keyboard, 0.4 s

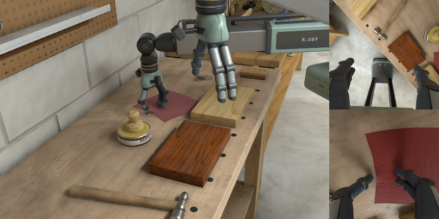R -70 595 1144, 3 100 2, 72 -4 69, 48, tips 0 -33 145, 12 32 146, -12 32 147. L 82 301 687, 0 100 0, -34 0 94, 126, tips 0 75 145, 12 -74 147, -12 -74 147. Camera 615, -2 47 88, 100 5 0

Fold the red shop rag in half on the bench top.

R> f4 x1
